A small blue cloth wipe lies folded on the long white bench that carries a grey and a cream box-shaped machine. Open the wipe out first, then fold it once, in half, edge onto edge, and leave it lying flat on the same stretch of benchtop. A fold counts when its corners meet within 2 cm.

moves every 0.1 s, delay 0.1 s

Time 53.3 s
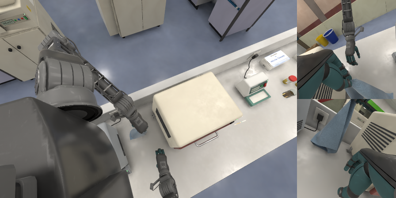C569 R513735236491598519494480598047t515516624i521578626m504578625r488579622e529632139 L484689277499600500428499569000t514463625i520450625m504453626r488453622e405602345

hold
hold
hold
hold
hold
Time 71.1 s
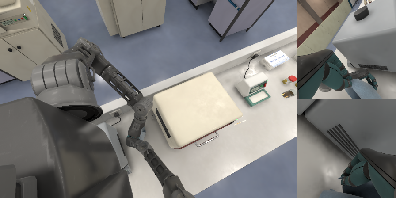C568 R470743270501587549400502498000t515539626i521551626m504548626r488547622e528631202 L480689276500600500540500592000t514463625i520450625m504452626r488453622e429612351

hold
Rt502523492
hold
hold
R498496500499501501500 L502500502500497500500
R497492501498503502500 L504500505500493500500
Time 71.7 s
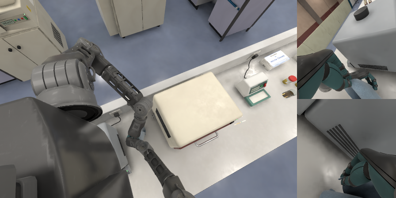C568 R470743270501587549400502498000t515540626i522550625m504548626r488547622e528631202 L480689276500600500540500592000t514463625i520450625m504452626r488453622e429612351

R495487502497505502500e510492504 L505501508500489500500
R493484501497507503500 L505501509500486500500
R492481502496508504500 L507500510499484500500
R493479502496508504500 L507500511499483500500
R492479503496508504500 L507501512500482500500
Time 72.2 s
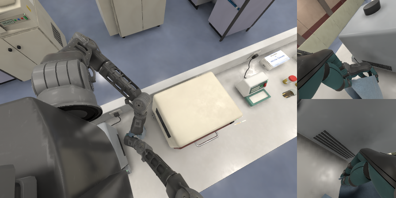C569 R466737268501590544400497509000t515540626i522550625m504548626r488547622e531627203 L481690278500600499520500598000t514463625i520450625m504452626r488453622e425608352

R492481501496508504500 L507501511500483500500
R493482501496507503500e507486511 L507501510499485499500
R495484501496506503500e506489506 L506501509499486499500
R493483500496507503500e506490505 L505500508500486500500
R492481501496508503500e507491504 L507500510500484500500
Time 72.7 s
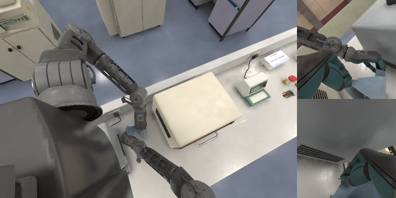C569 R462727269501593537403492522000t515540626i522550625m504548626r488547622e535619210 L484690284501600498490502599000t514463625i520450625m504452626r488453622e422600355

R493480501495508504500e507492502 L507501511499483500500
R493479502495508504500e507492501 L507501512500483500500
R493479503496508504500e506493500 L507501511500483500500
R491479504495509504500e505495500 L508500511500482499500
R492477507495510504500e505495500 L508500511499482499500
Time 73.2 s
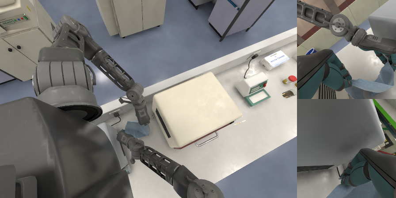C568 R460715271500596529408488536000t515540626i522550625m504548626r488547622e541613214 L490689291501600499460502591000t515463625i520450625m504452626r488453622e421593358

R492476509495510505500e504495501 L507500511499482500500
R492476511495510505500e503497500 L507501512500482500500
R491475512494510505500e502499499 L507501511500483500500
R491475511494510505500e501501497 L508501511500483500500
R492475511495510504500e501503495 L508501511500482500500
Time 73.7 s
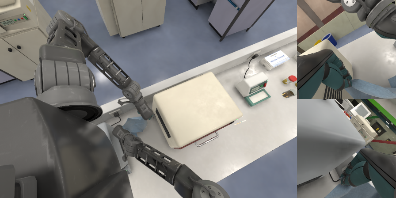C569 R453703274496598519418486555000t515540626i522550625m504547626r488547622e541612212 L492691295502600498432503574000t515463625i520450625m504453626r488453622e417590357

R493477511495510504500e499507494 L507501511500482500500
R493479510495509504500e498510492 L506501510500485500500
R494483508496507503500e497511491 L505501508500488500500
R496488505498505502500e497509492 L504500506500491500500
R498493503499503502500e498506495 L502500504500494500500
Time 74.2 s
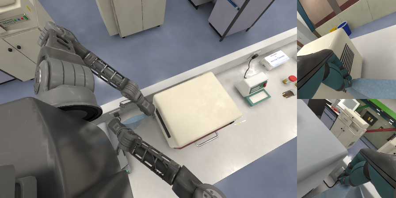C569 R449692279492599511429486569000t515540626i522550625m504547626r488547622e540616208 L496691301503600498414503551000t515463625i520450625m504453626r488453622e406596349

R499497502e499504497
hold
hold
hold
hold
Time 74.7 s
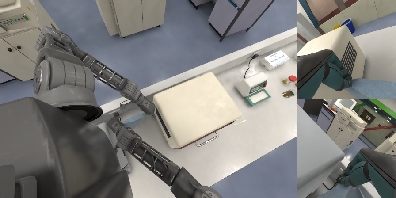C569 R449690279490599510431486571000t515540626i522550625m504547626r488547622e540617207 L497691302503600498412503547000t515463625i520450625m504453626r488453622e404597346

hold
hold
hold
hold
hold
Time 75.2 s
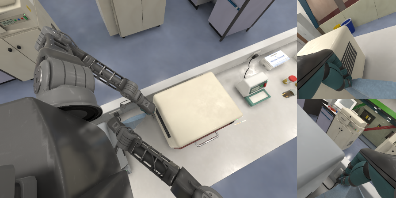C569 R449690279490599510431486571000t515540626i522550625m504547626r488547622e540617207 L497691302503600498412503547000t515463625i520450625m504453626r488453622e404597346

hold
hold
hold
hold
hold
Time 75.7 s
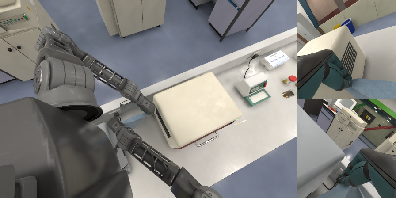C569 R449690279490599510431486571000t515540626i522550625m504547626r488547622e540617207 L497691302503600498412503547000t515463625i520450625m504453626r488453622e404597346

hold
R502506495e499507491 L502507495500500499500
R505514489499500499500e497515481 L505514489
R508521482e496521472 L507520481499500498500
R510523479499500499500e496523466 L510522478498501497500
R513523471499499499500e496523457 L513522471498501496500
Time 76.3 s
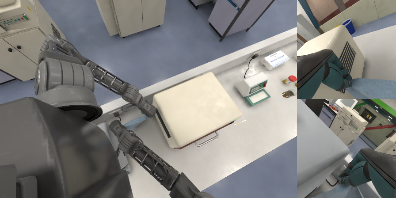C568 R452694277491599509430487570000t515540626i522550625m504547626r488547622e541622202 L500695300505600498411505546000t515463625i520450625m504453626r488453622e405604343

R515523465498499498500e496521451 L516521466498501495500
R516524462498499498500e493519448 L516521462497501495500
R516524463498499498500e495512454 L516522463497501495500
R516525464498499498500e500504465 L515523464497501495500
R516527465498499498500e504499474 L515525466497501495500
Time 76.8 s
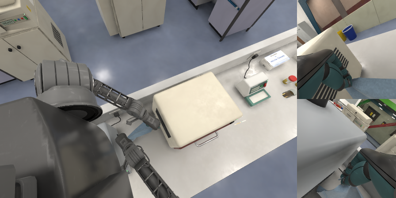C569 R458708257494600506429491570000t515540626i522550625m504547626r488547622e537633175 L507708280513599493413514548000t515463625i520450625m504453626r488453622e407623327

R515528466498499498500e504497478 L515527467498501496500
R515529467498499498500e504497481 L514528467498501496500
R515529467498499498500e503497483 L514527466497501495500
R515529467e502497484 L514527467497501495500
R515529466498499499500 L515527467498501496500
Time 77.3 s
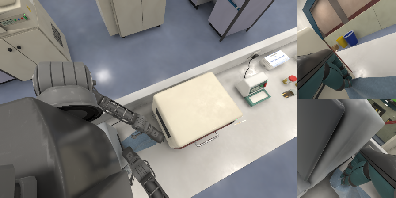C569 R467723239497600503428496569000t515540626i522550625m504547626r488547622e538632163 L515723261521597488416524549000t515463625i520450625m504453626r488453622e416636313

R515529466498499498500 L515528467498500496500
R514528467 L516527467498500497500
R512527466499500499500 L515526467498501498500
R513526469 L515524471499501498500
R510524475 L512523477
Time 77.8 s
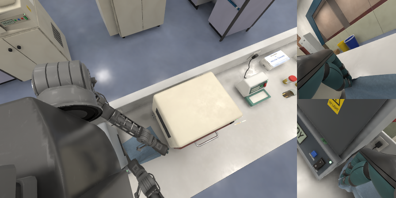C568 R477737222500600500427499568000t515540626i522550625m504547626r488547622e541629158 L525737245527595484418531548000t515463625i520450625m504453626r488453622e433644302

R506522484 L507522484
R503520492 L504520491
R502515497 L502515497
R501510497 L501510498
R501505498 L501504498
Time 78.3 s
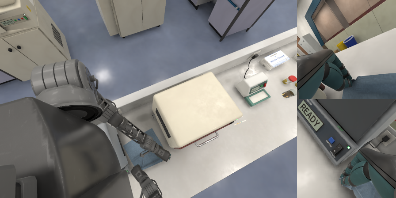C568 R480748214500600500427500568000t515540626i522550625m504547626r488547622e539631159 L529748238528595484418532548000t515463625i520450625m504453626r488453622e445647294

hold
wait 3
Lt502481493
Rt501514495i498499499m500501498r499506500 Lt502488496i501505498m500499499r499495500
R500500500500499500500t500498498i499509500m500511499r500513500 Lt501502499i501491501m500489500r500489500
Rt500487498i500517500m500516500r500520500 Lt500511499i501484501m500484500r499481500
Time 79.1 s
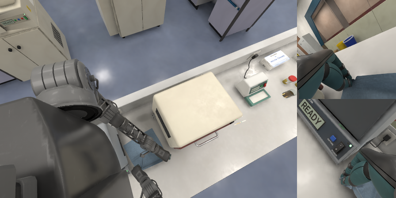C568 R480750214500600500426500568000t515540626i521551626m504549626r487550622e539631159 L529749237528595484418532548000t515463625i521450626m504451625r487450622e446647294

Rt501483499i500517499m500519500r500517500 Lt500514500i500482501m500480501r500484500
Ri500513499r500509500 Li500487499m500487500r500489500
Rt500494500i499505500m500506500r500504500 Lt500505500i500495499m500494500r501495500
Ri500501500 Lt500501500
hold
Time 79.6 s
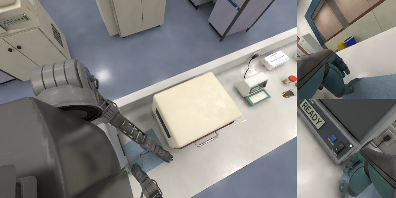C568 R480750214500600500426500567030t515524624i521569625m504569625r487569622e539631160 L529749237528595484418532548029t515475624i521431625m504431626r488431622e446647294

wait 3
R500499500500501500500
R500496499500502500500 L500497499501501502500
R500492497500504500500 L501493499503501505500
R501487495500508500500 L503487498505502508500
R502485492500511500500 L504484496508504511500
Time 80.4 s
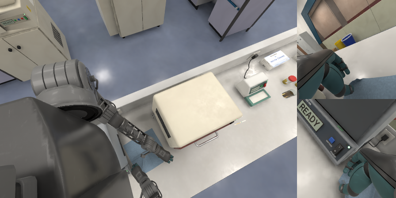C568 R481747213500600500429500571030t515524624i521569625m504569625r487569622e538631156 L529747237523596486417526550029t515475624i521431625m504431626r488431622e445647293

R503486489500514500500 L506485495509505513500
R504490488500515500500 L507489495509504513500
R504494490500512500500 L506492497507503510500e504500479
R503496493500508500500 L504495497504502506500
L502498499502501503500
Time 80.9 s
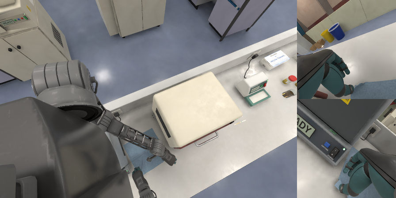C568 R482741208499600500447500585030t515524624i521569625m504569625r487569622e528629135 L532741235502600499418502558029t515475624i521431625m504431626r488431622e442647283

hold
hold
R500500500
R500501500 L500501500
R502505501 L499506502
R504510502 L498512504
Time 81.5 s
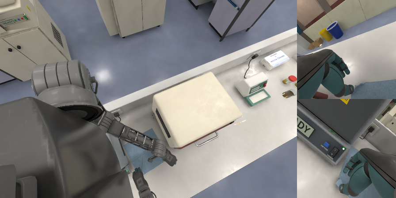C568 R483742208500600500449500586030t515524624i521569625m504569625r487569622e527629133 L532741235500600500419500558029t515475624i521431625m504431626r488431622e443647281

R505515504 L497517505
R505517504 L496519504
R504518503 L497519504
R503517501 L498518502
R502512501 L500513501
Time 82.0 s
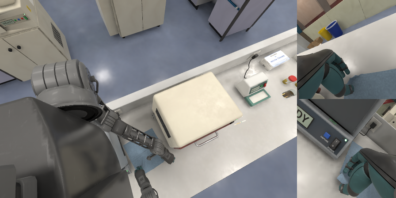C568 R485750209500600500449500586030t515524624i521569625m504569625r487569622e527632139 L530750237500600500419500558029t515475624i521431625m504431626r488431622e447647283

R501507501 L500507500
R501505499 L500503500
Lt500499500
Rt500501501
Rt500503500i499501500m500500501r500495500 Lt500498500
Rt500508499i499498500m500498500r500494500 Lt500494500i500505500m500506500r500505500
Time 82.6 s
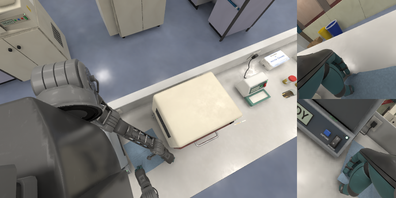C568 R485752210499600500449499586028t515524624i521567625m504568625r487569622e527634142 L531753237500600500419500558030t515476624i521431625m504431626r488431622e450647283

R501505499500500499500t501514497i500494499m500496499 Lt500495500
Rt501518496i500492499m500496499 Lt500495500i500505500m500506500r500506500
Rt501514496i500492499m500496499r500498500 Lt500494500i500505500m500506500r500506500
Rm500497499r500497500 Li500505500m500506500r500506500
Rt500504499i500496500m500496500r500496500 Lt500494500i500506500m500506500r500506500
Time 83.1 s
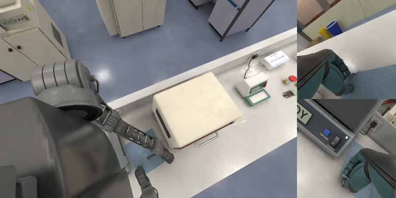C568 R485752210499600501449499586006t516541621i521560623m504563624r487563622e527634142 L530753237500600500419500558020t515473625i521437626m504439626r488438622e450647283

L499503500t500493500i500506500m500506500r500506500
Rt500503499i500497499m500497500r500498500 Lt500493500i500506500m500506500r500506500
Rt500505499i500496499m500497500r500497500 Lt500492499i500506499m500506499r500506500
Lt500491499i500506499m500506499r500506500
Lt500491499i500505500m500505500r500506500
